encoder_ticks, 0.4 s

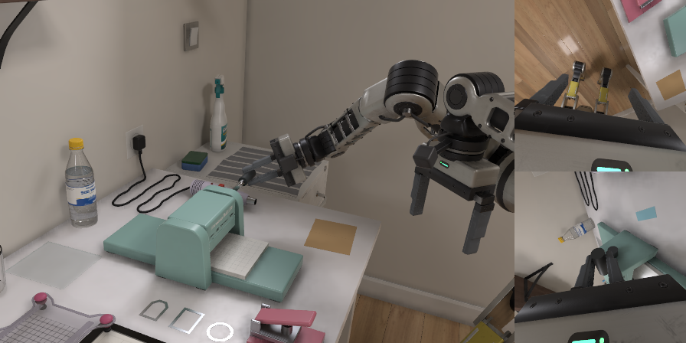R joints 128 -6 125 121 144 63 157, 476 -489 146, 86 -28 -42, -33 32 -89, 22. L joints 120 10 -83 92 -59 101 -94, 340 -22 249, 0 0 -100, 0 -100 0, 110. Torso joints 238. Camera 871 467 616, -36 -84 -41, -93 38 5
3502,1979,3467,3423,3686,2769,3829,22,3414,2167,1109,3091,1371,3195,981,110,238

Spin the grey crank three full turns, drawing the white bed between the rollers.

3417,2098,3477,3164,3661,2675,3892,17,3414,2166,1109,3090,1371,3195,980,110,238
